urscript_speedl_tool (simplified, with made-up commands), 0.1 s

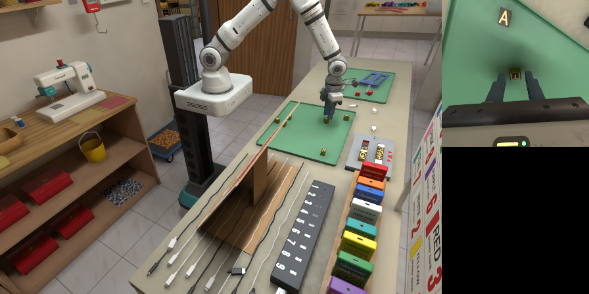R 443 595 997, 1 100 0, 4 0 -100, 34. Base. Camera 642, -5 59 80, 100 9 0

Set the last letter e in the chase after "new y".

speedl(in_tool([-0.002, 0.000, 0.063, 0.00, 0.00, 0.00]), a=5)
rq_move(175)
set_base([0.000, 0.000, 0.00])
